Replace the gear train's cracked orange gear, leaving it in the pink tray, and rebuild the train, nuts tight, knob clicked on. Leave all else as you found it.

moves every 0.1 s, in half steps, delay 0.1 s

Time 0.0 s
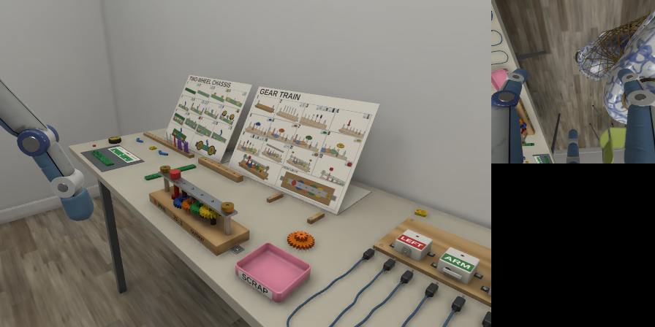C521 R451527298500600501400500492142t500418647i571541647m429541647e389452247

hold
B502500497
B506501490
B512502480
B519503470
B525503460
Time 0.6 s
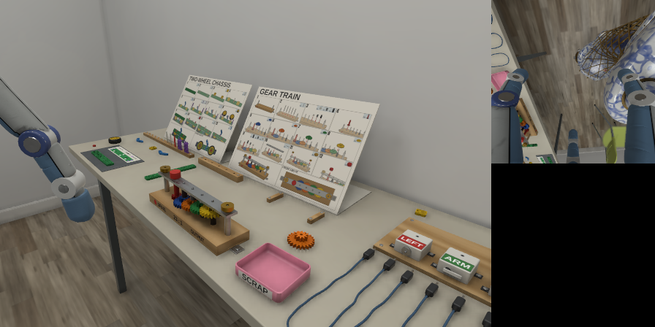C521 R451527298500600501400500496142t500418647i571541647m429541647e388452250

B530504451
B534504443
B539504436
B543504430
B545505426
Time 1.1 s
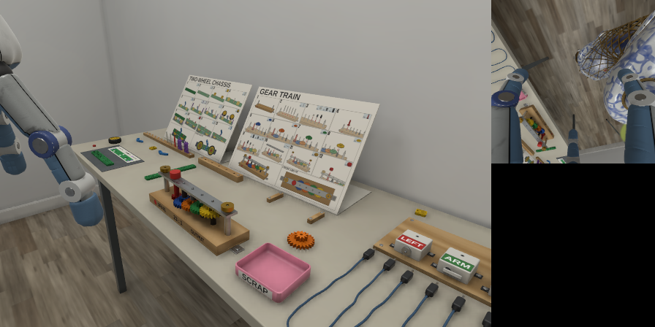C521 R454527301500600501401500514142t500418647i571541647m429541647e382452265

B547505423
B549505421
B549504420
B548504421
B547505423
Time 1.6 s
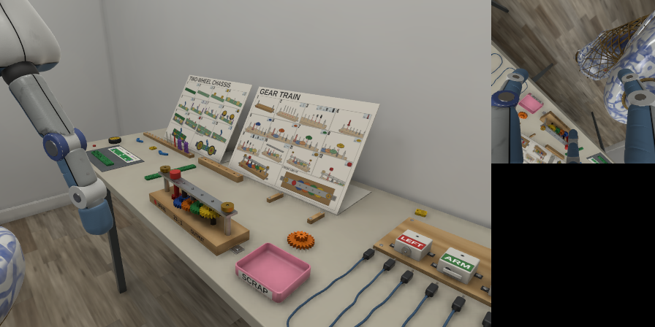C521 R458527304500600501411500545142t500418647i571541647m429541647e379452291

B545505427
B542504432
B537504439
B533504446
B528504454
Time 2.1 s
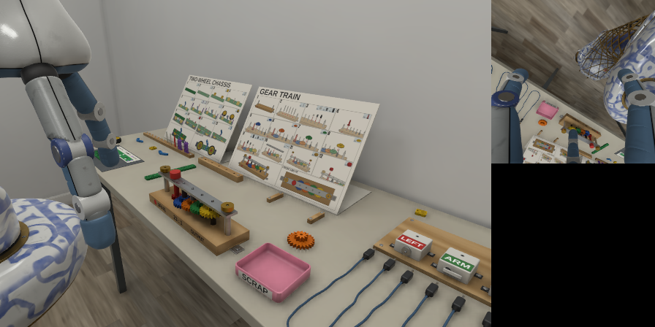C521 R463527305500600501424500565142t500418647i571541647m429541647e383452314

B523503463
B517502472
B510501483
B504501493
hold
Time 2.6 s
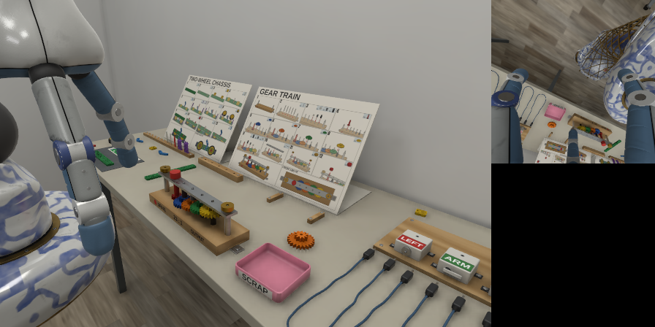C521 R465527306500600501433500574142t500418647i571541647m429541647e387452324

hold
hold
hold
hold
R499506518500502500500t500505500i495497500m505497500
R497512540500504500500t500511500i491495500m509495500
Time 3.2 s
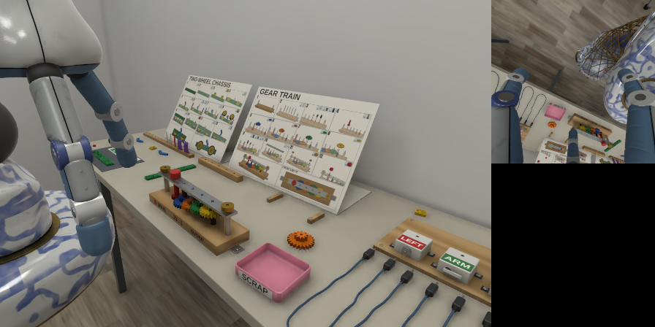C521 R465528306500600501433500574142t500418647i570541647m430541647e387452324

R496518565500508500500t500511500i490494500m510494500
R495524583500510500500t500509499i491495499m509495499
R492528595502510501500t500507500i491495500m509495500
R494530601503512499500t500505500i490495500m510495500
R493532603503512499500t500506500i490494500m510494500
